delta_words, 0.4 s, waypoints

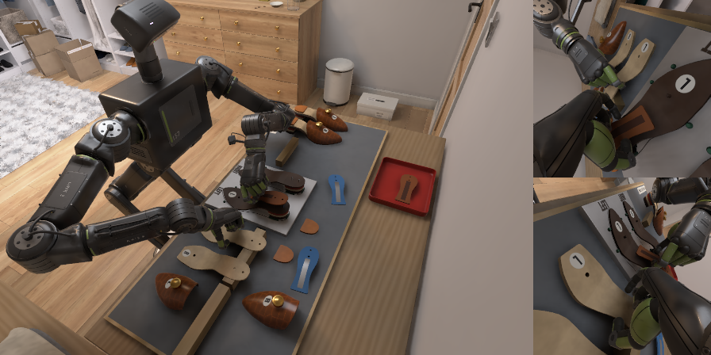R -131 741 533, 32 93 -16, 42 2 91, 28, tips 16 19 107, 16 80 110, 6 45 63, -11 43 56, -22 42 51. L -50 706 656, 38 90 -21, 48 0 87, 22, tips 17 -21 107, 17 -71 108, 6 -45 63, -10 -43 56, -22 -41 51. Base. Camera 775, -3 69 72, 100 5 0

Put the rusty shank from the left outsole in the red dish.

R right 0 tipaway 0 open 5t499496503i500505507m500500500r500500500l500500500 L right 28 up 40 away 5 ccw 6 tipleft 2 close 16t500493498i501507498m500500500r500500500l501500500 B500500500
